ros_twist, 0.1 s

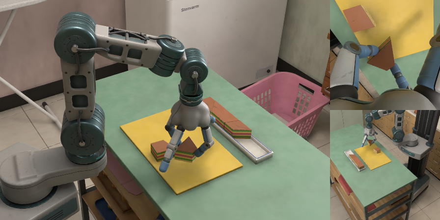R 426 -252 97, 0 0 -100, 20 -98 0, 43, tips 0 -32 158, 126 0 136, 0 29 158, -126 0 136. Base. Camera -356 -944 982, 57 57 -59, 71 -70 1

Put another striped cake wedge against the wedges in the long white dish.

twist: {linear: {x: 0.232, y: -0.045, z: 0.001}, angular: {x: 0.01, y: 0.04, z: 1.20}}
gripper: {position: 0.028}
thumb: {thumb_x: 0.000, thumb_y: 0.000, thumb_z: 0.000}
index: {index_x: 0.000, index_y: 0.000, index_z: 0.000}
middle: {middle_x: 0.000, middle_y: 0.000, middle_z: 0.000}
ring: {ring_x: 0.000, ring_y: 0.000, ring_z: 0.000}
cmd_vel: {linear: {x: 0.000, y: 0.000}, angular: {z: 0.00}}
